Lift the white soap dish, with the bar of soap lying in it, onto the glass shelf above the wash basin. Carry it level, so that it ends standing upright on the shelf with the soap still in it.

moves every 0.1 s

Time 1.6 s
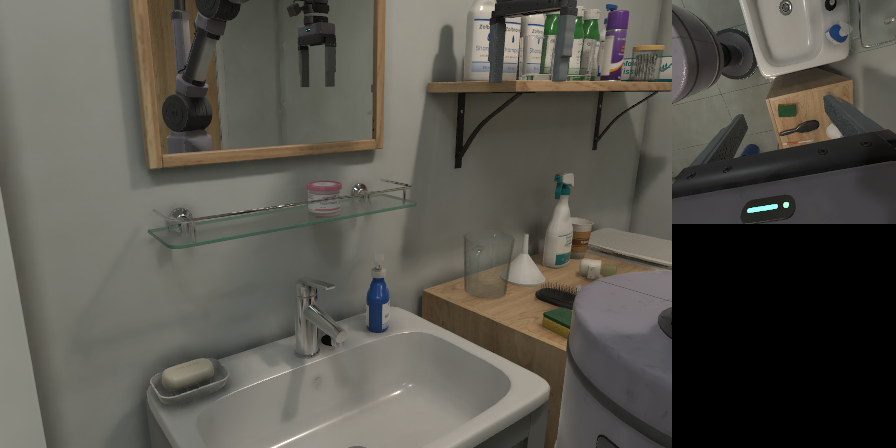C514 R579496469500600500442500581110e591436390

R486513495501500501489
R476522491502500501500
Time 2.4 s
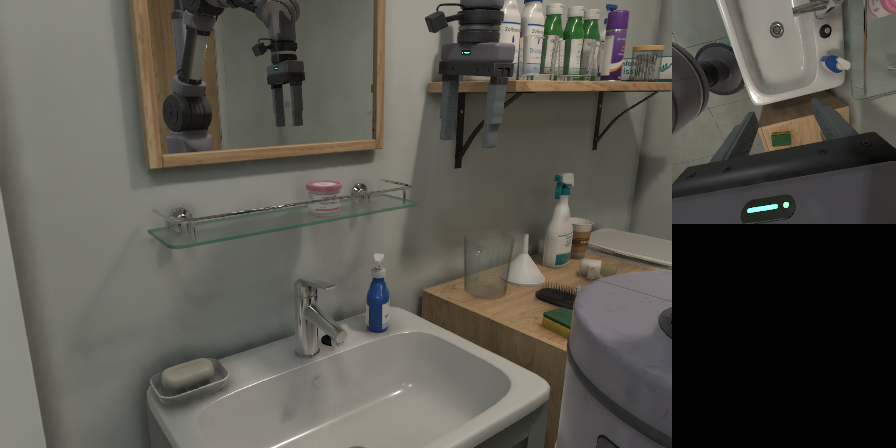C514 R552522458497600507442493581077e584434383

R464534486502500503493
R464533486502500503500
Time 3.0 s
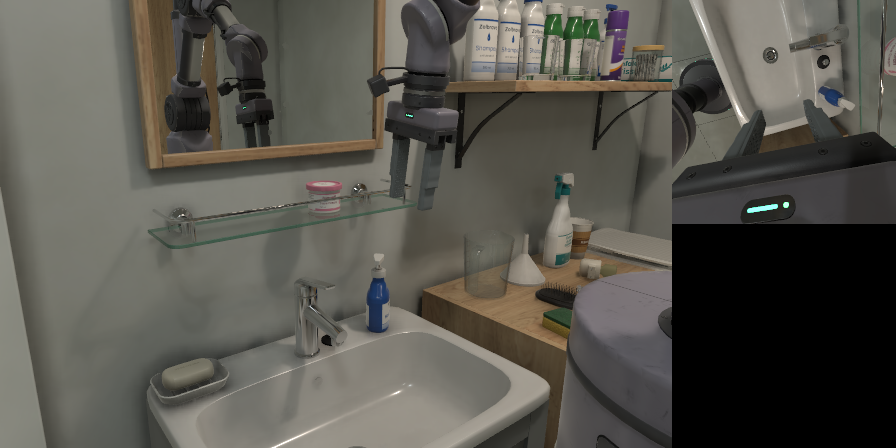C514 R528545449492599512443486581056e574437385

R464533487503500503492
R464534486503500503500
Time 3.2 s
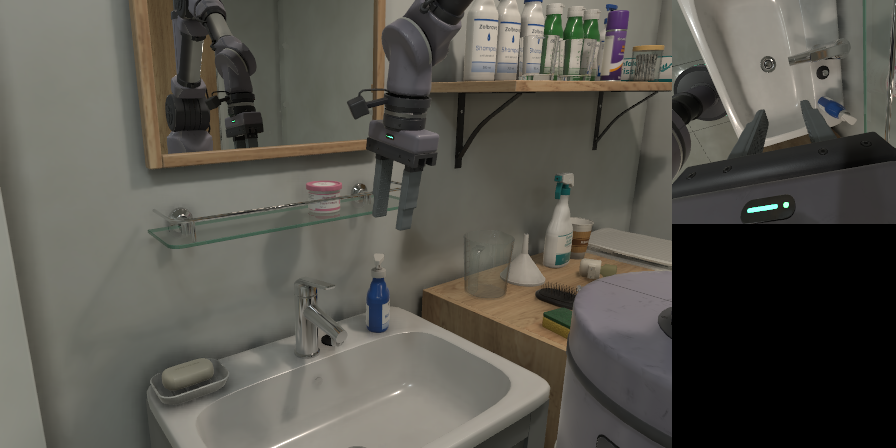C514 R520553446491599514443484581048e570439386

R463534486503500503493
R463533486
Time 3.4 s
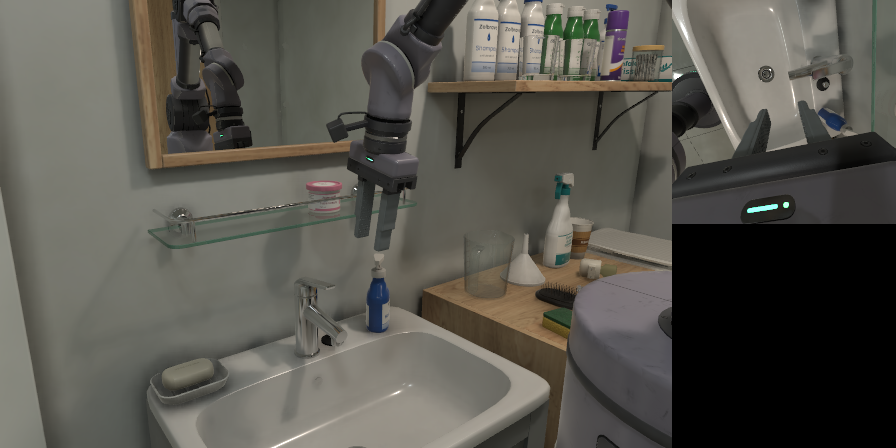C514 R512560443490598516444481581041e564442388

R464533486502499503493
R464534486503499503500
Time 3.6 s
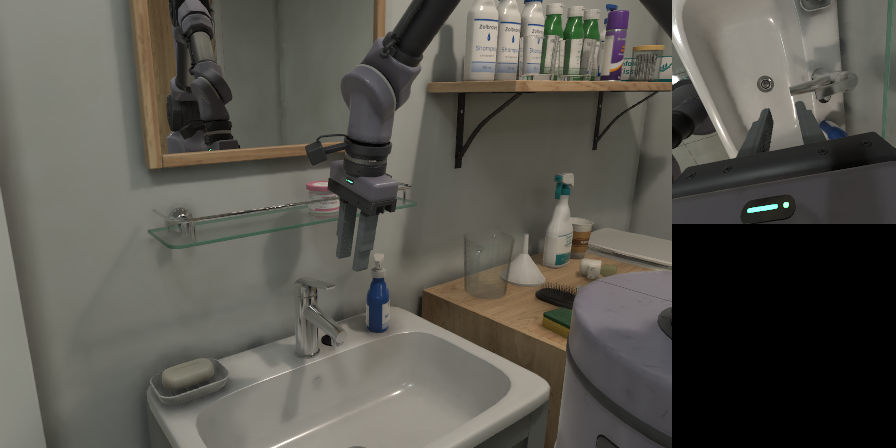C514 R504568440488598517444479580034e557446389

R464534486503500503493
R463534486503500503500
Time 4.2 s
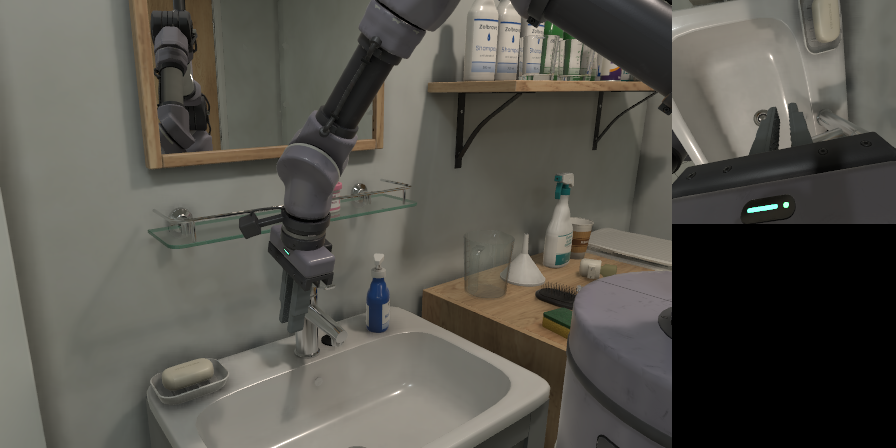C514 R482588432485596522445473579015e537462389

R460531490
R458529494502500502500
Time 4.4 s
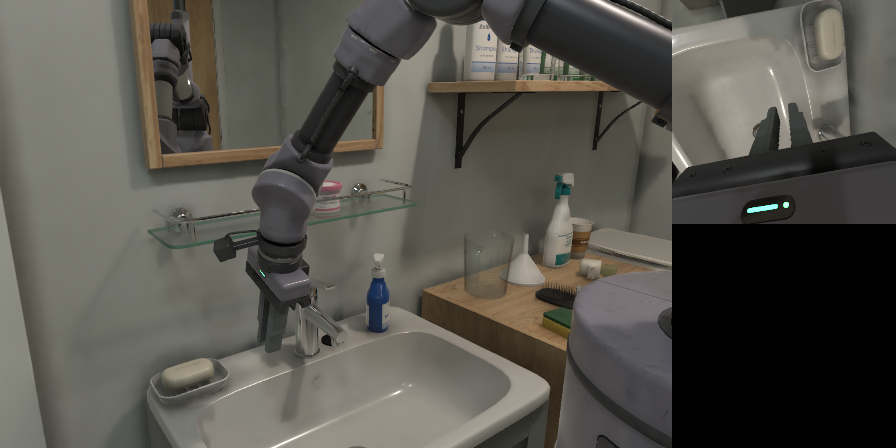C514 R473595429484596524445471578015e531470388

R456528498502500502500
R455525501
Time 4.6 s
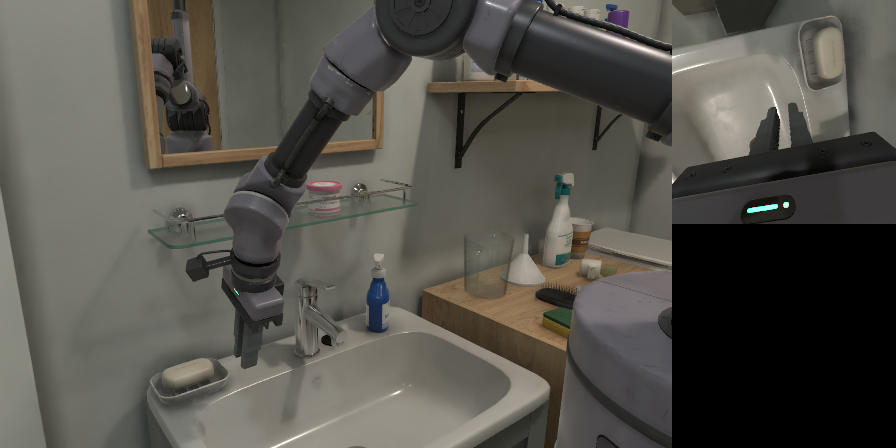C514 R464601429483595525445470578015e525479388

R454522504501499502497
R461519504
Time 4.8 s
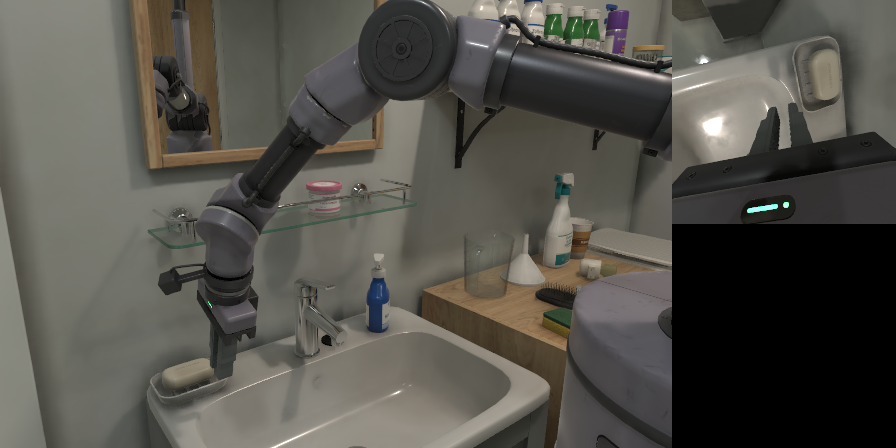C514 R451608429483595525445470578015e521489387

R470514504502500502500
R481508503
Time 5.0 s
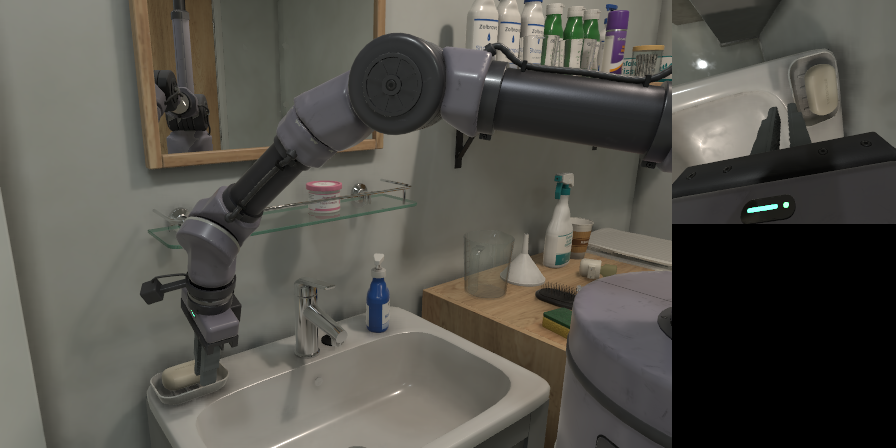C514 R446610430482595526446468578012e518498387

R492503502
hold
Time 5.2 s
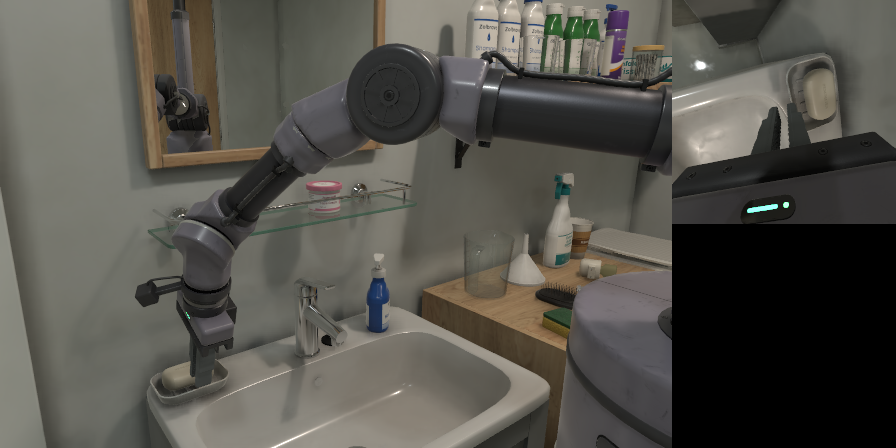C514 R445611430482595527446468577012e518500387

hold
hold
hold
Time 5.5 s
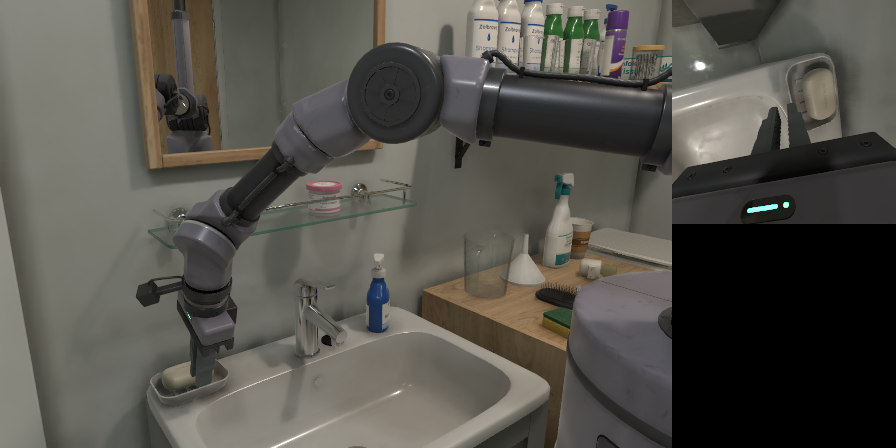C514 R445611430482595527446467577012e518500387

R497503507
R495506513
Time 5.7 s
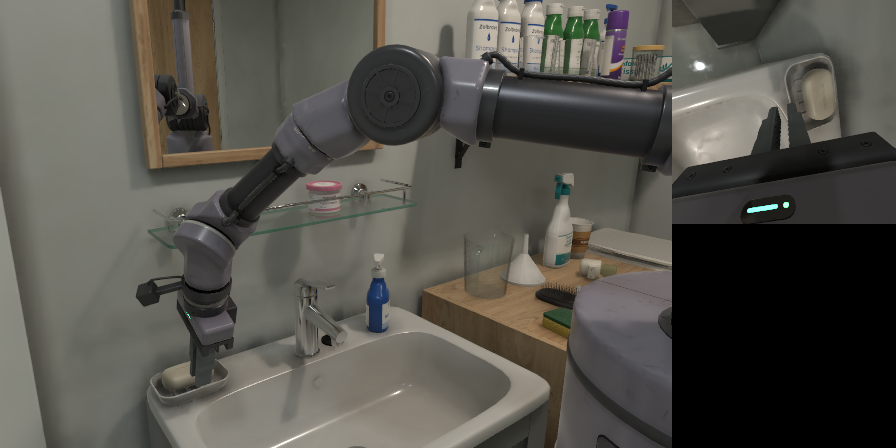C514 R444611431481595527446467577012e518502387

R496510512
R497511507
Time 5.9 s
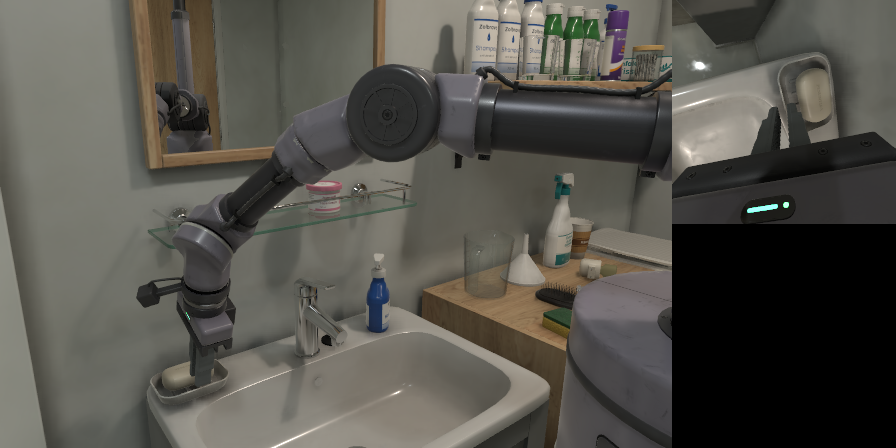C514 R443613434482595527446468578012e518506389

R497511504
R497511503
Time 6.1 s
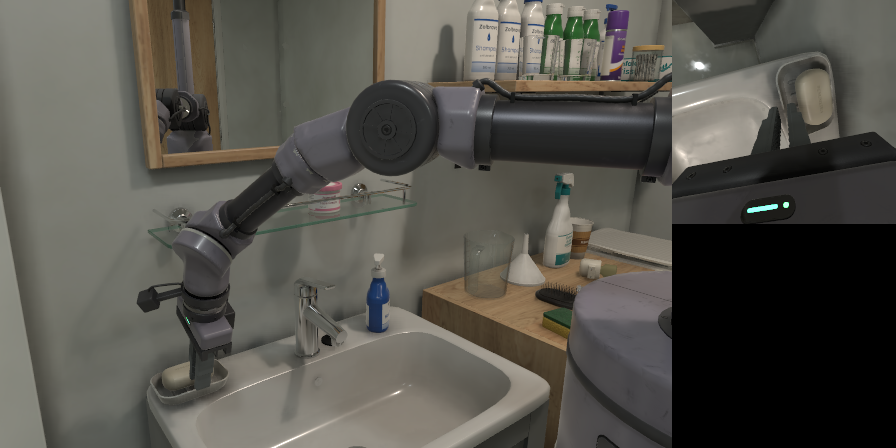C514 R443616435482595527446468577012e517510389

R498511503
R498510503
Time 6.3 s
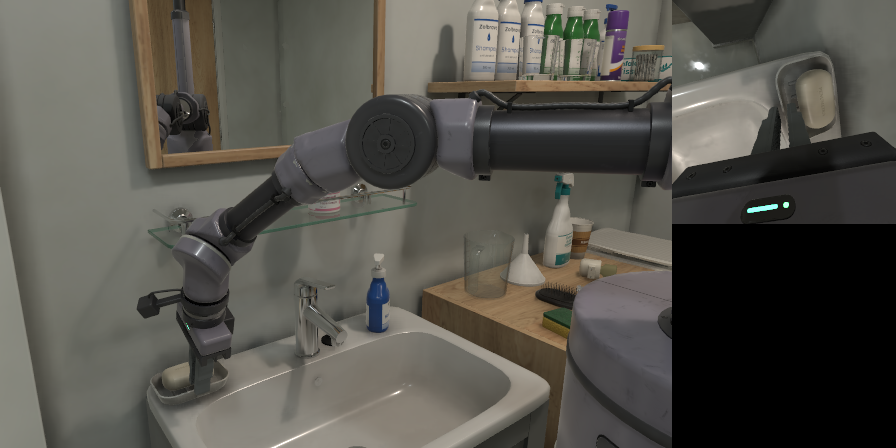C514 R443618436482595527446468578012e517513389

R497510503
R498510503
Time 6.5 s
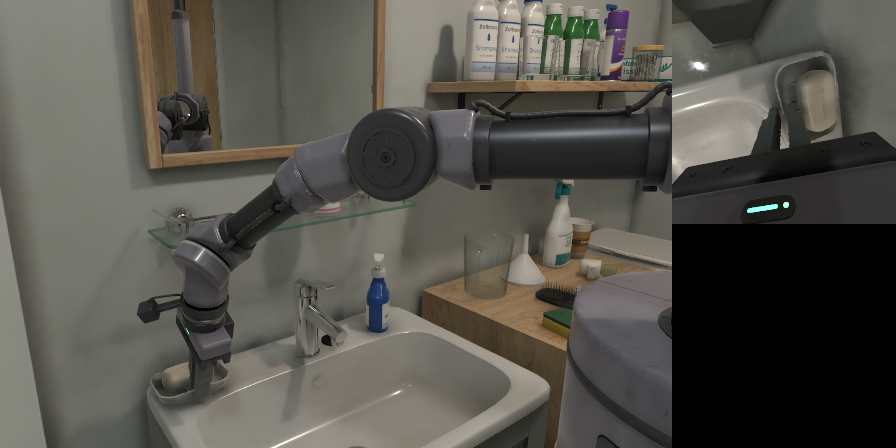C514 R442620436482595527446468577012e518517389

R499506502
hold
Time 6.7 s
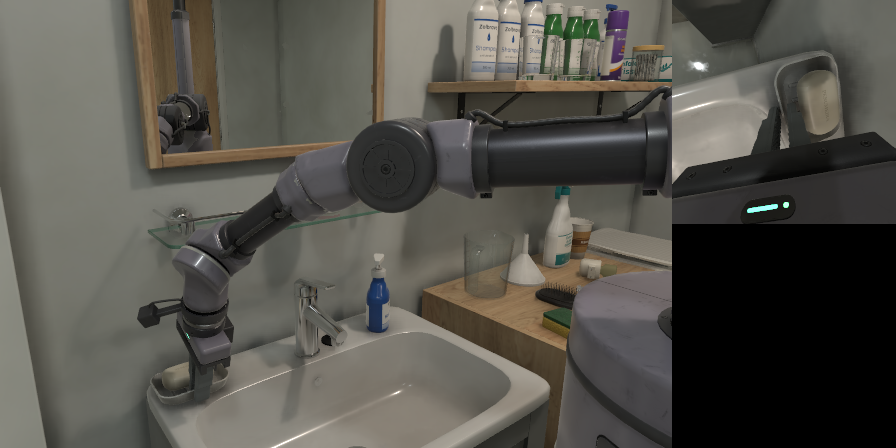C514 R442622437482595527446468577012e518519389

hold
R500500500500500500488
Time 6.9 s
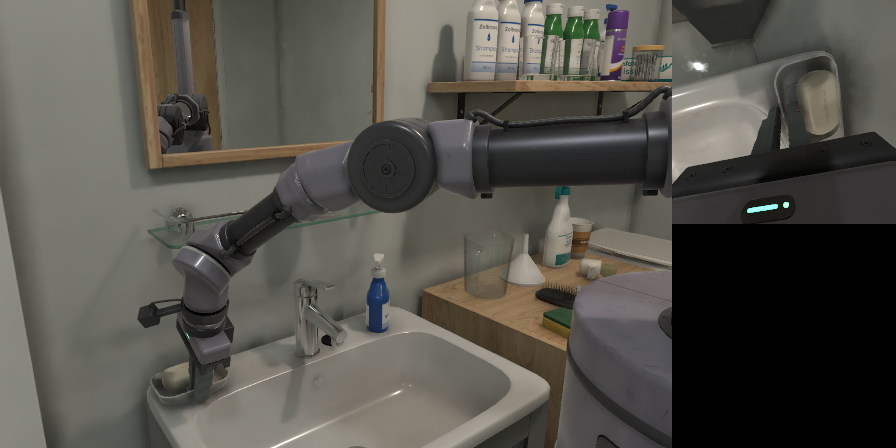C514 R442622437481595527446467577012e518519389

hold
hold
hold
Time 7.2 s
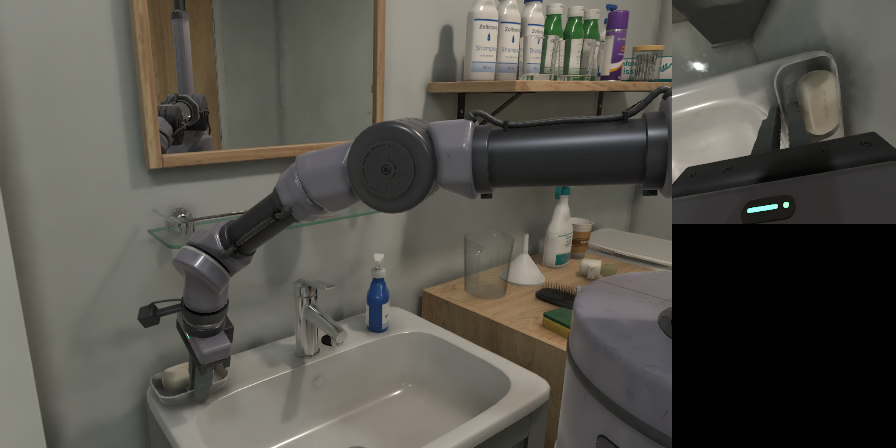C514 R442622437481595527446467577005e518519390

hold
hold
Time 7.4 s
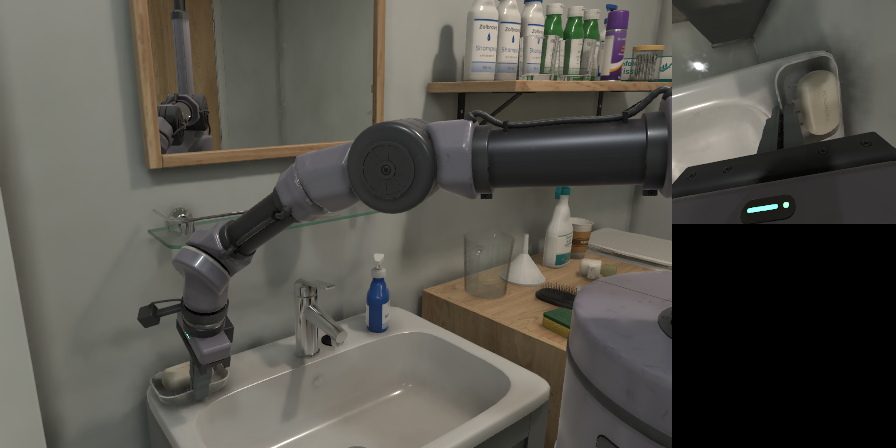C514 R442622437482595527446468577003e518519390

hold
hold
R502494496
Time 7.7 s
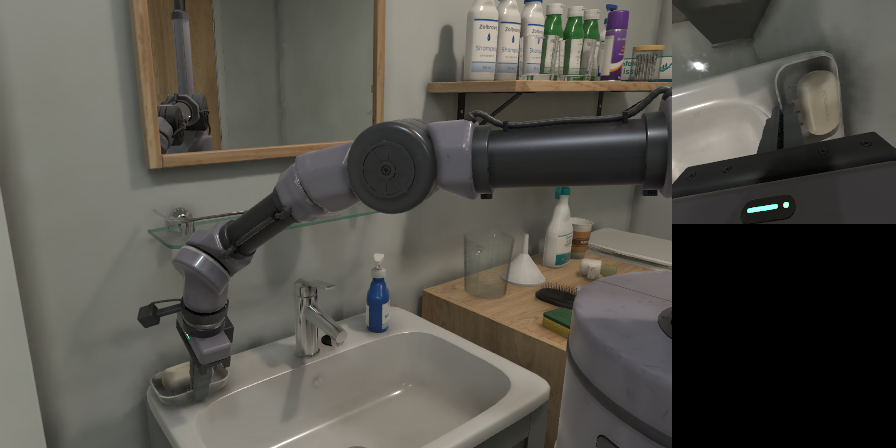C514 R442622437482595527446468577003e518519389

R506488490
R512483482
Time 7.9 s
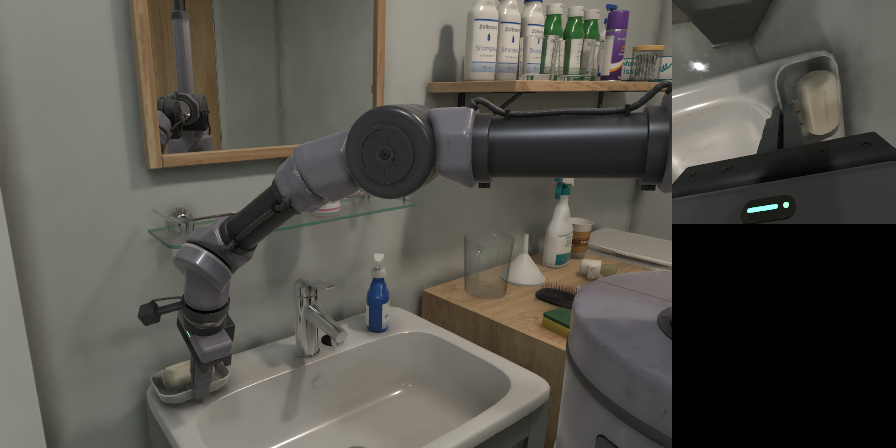C514 R443620435481595527446467577003e517513389

R518480475
R522474474500501500500
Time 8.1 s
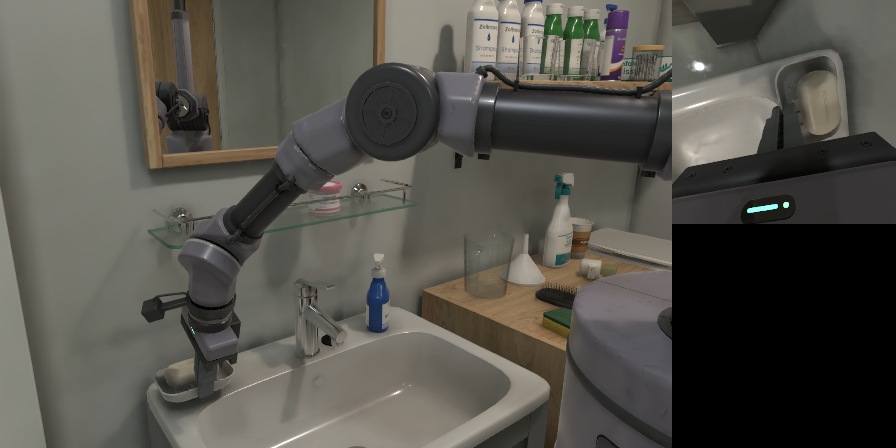C514 R447616429481594527446467577003e517502387

R523468476
R522462480
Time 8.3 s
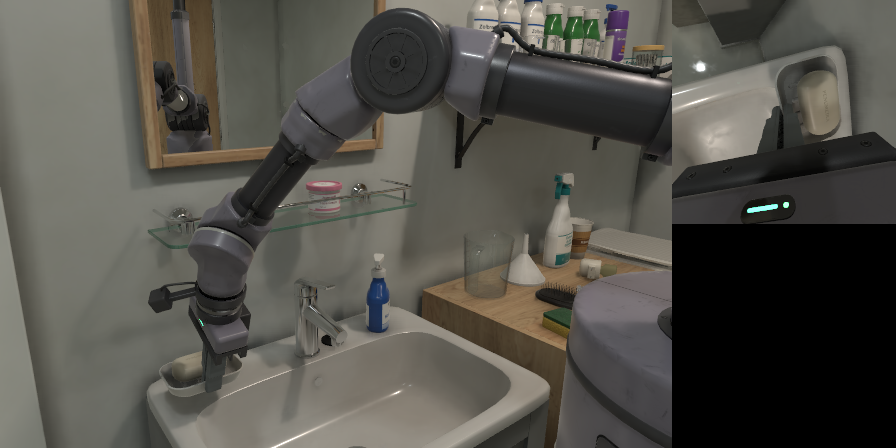C514 R452609424480594527447467578003e519490384

R522457484499499499500
R521455486
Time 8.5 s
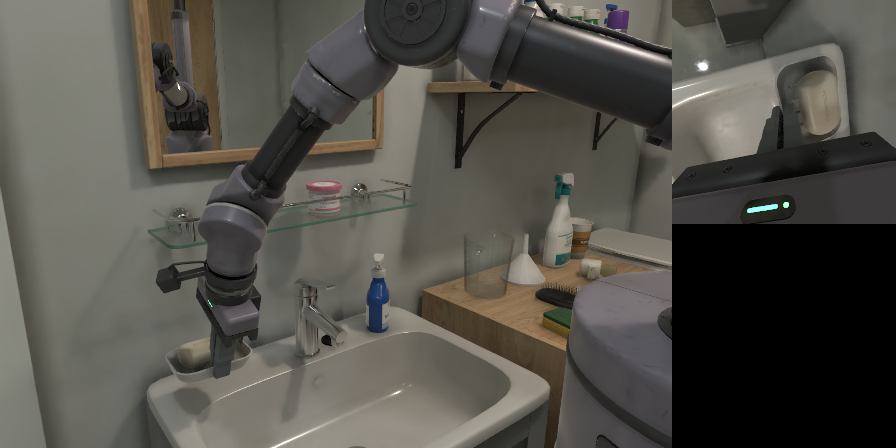C514 R456600420480594526446467577003e523479382

R521454489
R521453494
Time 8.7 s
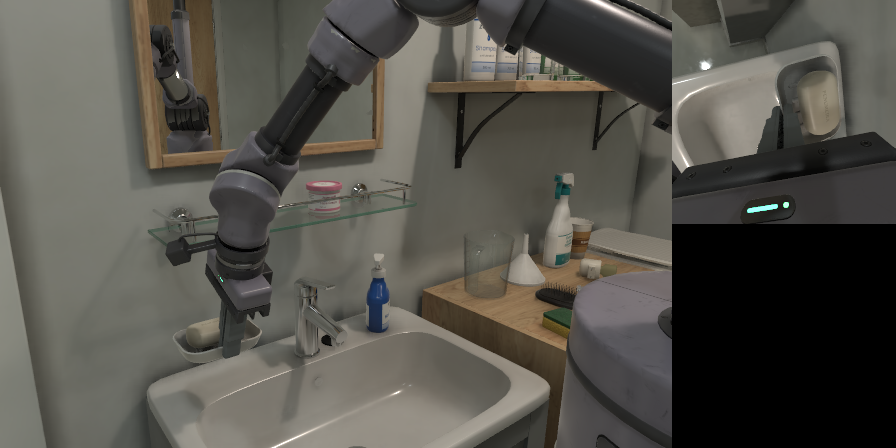C514 R461590418480594526446467577003e527469380

R521453499
R520453505
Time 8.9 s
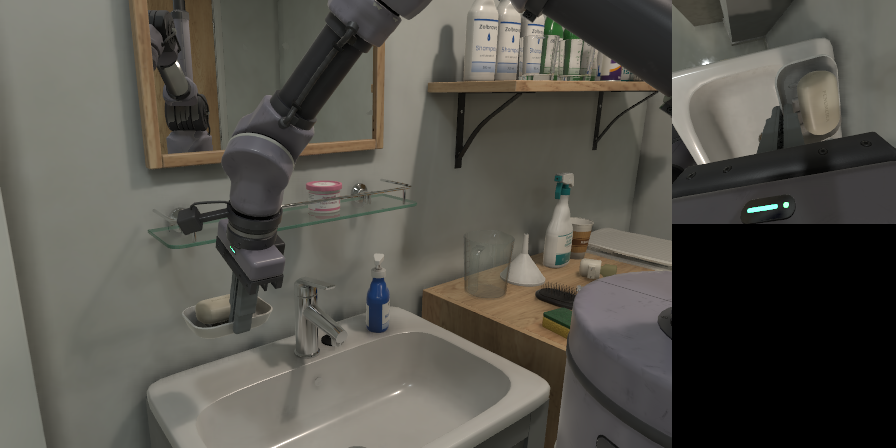C514 R466579417480595526446467577003e533460378

R519453510
R519453513
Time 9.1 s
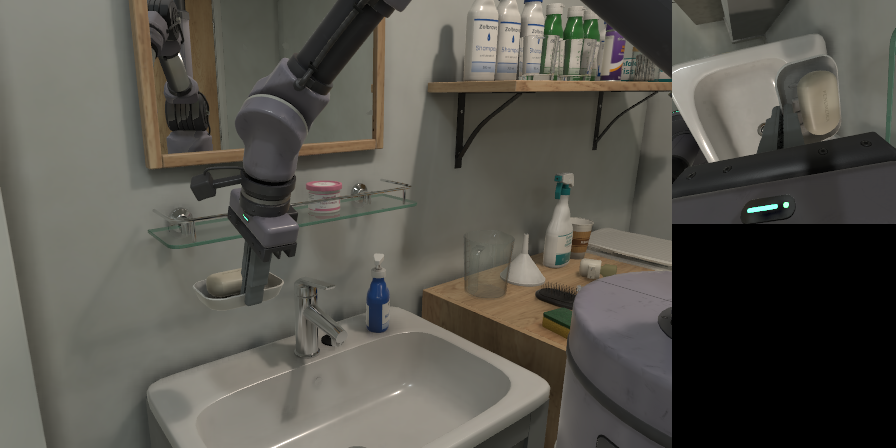C514 R470569419480595526446468577003e540453377

R519453514
R519453515
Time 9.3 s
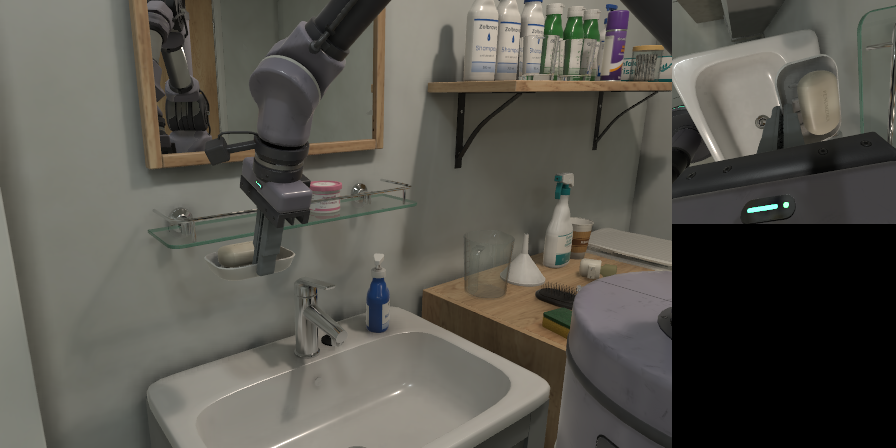C514 R474559422481595526446468578003e546447377

R519454516
R516456520
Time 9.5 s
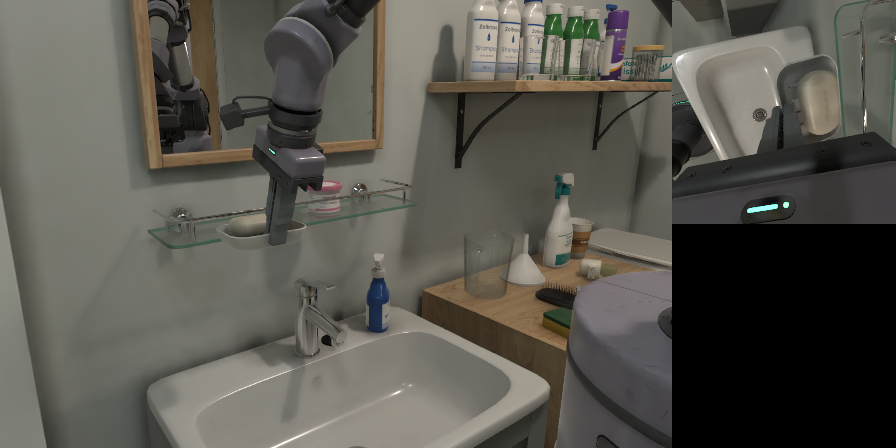C514 R479549425481595526446468578003e553443376

R511460527
R499474537501500500500
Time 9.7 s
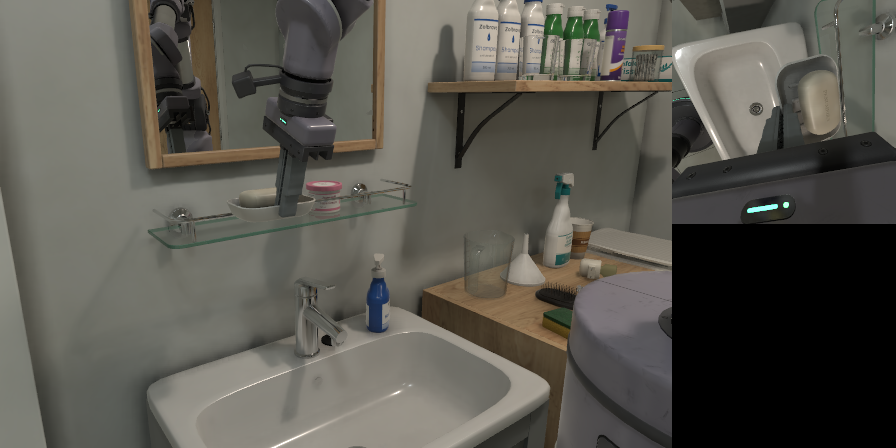C514 R482540430481595525446468578003e557441377

R488489545
R483498547
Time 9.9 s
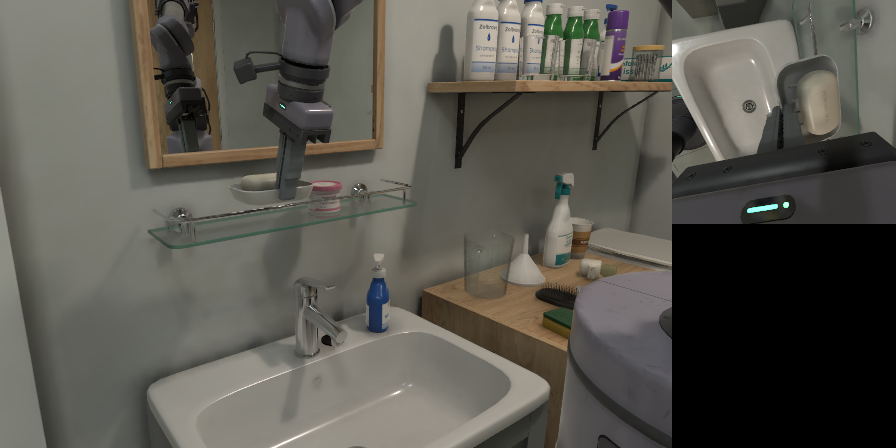C514 R479538440481595525445469578003e554444382

R483500544
R487499534
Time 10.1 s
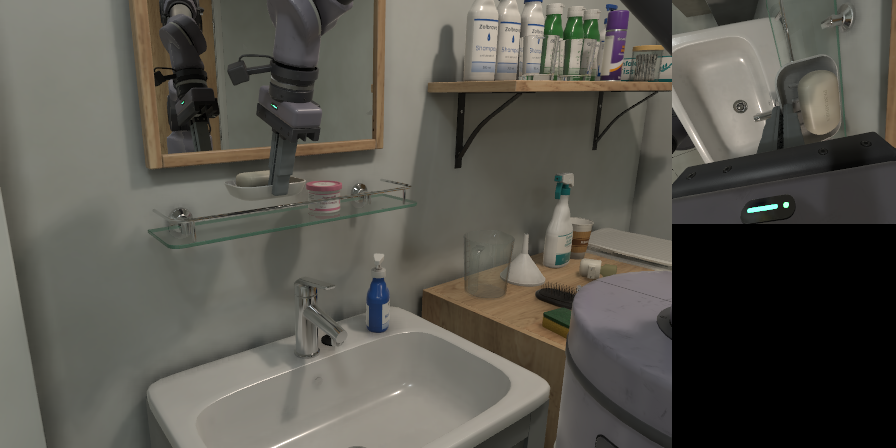C514 R476538449482595525445469578003e550449387

R491499523
R495499512
